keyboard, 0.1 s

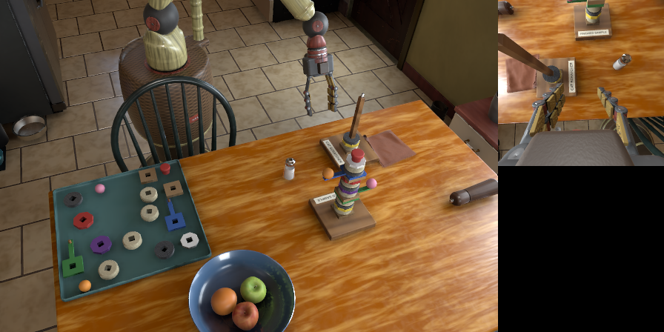R 258 951 1163, 14 91 -39, -94 1 -33, 73. Base. Camera 1130, 1 73 68, 100 -1 0

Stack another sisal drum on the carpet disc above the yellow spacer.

> a18 r2 s15 x7
